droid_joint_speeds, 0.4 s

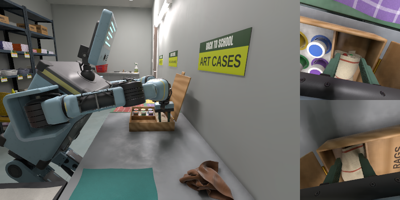R joints 137 -8 -101 61 105 -78 -28, 561 119 45, 6 10 -99, -99 -10 -7, 42. L joints 126 60 -85 101 92 -92 -44, 540 343 45, 6 -5 -100, 99 10 5, 47. Torso joints 277. Base. Camera 495 -791 398, -3 97 -23, 100 3 2

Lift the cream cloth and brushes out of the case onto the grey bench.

[-0.04, 0.00, -0.01, 0.01, -0.03, 0.03, 0.01, 0.61, -0.05, 0.01, -0.01, 0.01, -0.03, 0.05, 0.00, 0.57, 0.000, 0.000, 0.000, 0.000]
